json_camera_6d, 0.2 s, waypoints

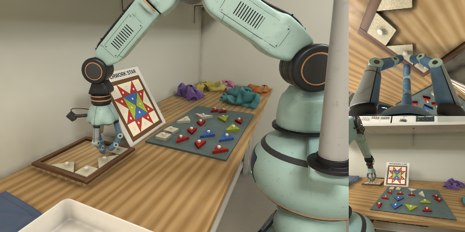R -222 103 782, -1 95 33, 26 -31 91, 15, tips 0 -17 145, 13 8 145, -13 7 144. Base. Camera 419, 1 -95 -33
{"arm": {"position": [-0.222, 0.103, 0.782], "rotation": [-0.966, -0.091, 0.242, 0.259, -0.312, 0.914], "gripper": 0.015, "thumb": [0.000, -0.017, 0.145], "index": [0.013, 0.008, 0.145], "middle": [-0.013, 0.007, 0.144]}, "base": [0.000, 0.000, 0.000]}

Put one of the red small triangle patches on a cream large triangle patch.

{"arm": {"position": [-0.196, 0.081, 0.801], "rotation": [-0.976, -0.074, 0.203, 0.216, -0.318, 0.923], "gripper": 0.019, "thumb": [0.000, -0.019, 0.147], "index": [0.016, 0.009, 0.146], "middle": [-0.015, 0.009, 0.146]}, "base": [0.000, 0.000, 0.000]}
